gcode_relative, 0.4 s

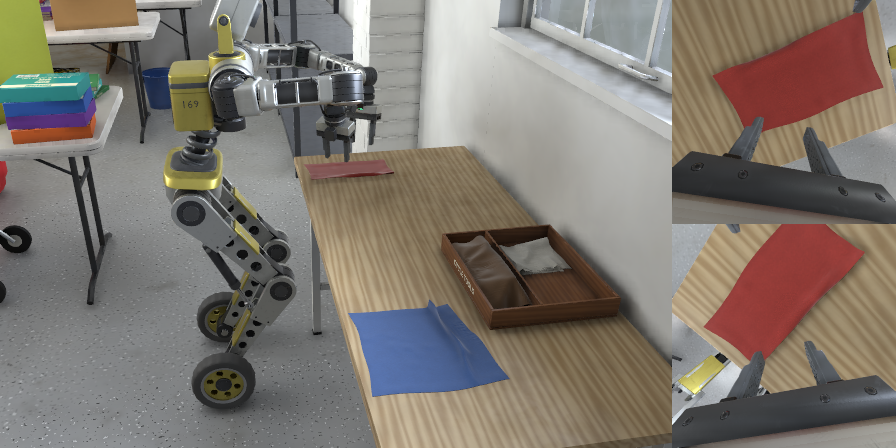R 357 12 84, 7 15 -99, 83 -56 -3, 56. L 458 139 84, -7 -15 -99, -83 56 -3, 56. Base. Camera 90 -1918 866, 12 88 -47, 99 -14 0

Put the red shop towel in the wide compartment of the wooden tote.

T1 G91 G1 X21.5 Y9.2 Z-10.8 A3.5 B-1.9 C14.9 S63.2
T2 G91 G1 X-23.2 Y-0.9 Z-10.5 A-3.8 B1.9 C15.1 S63.3
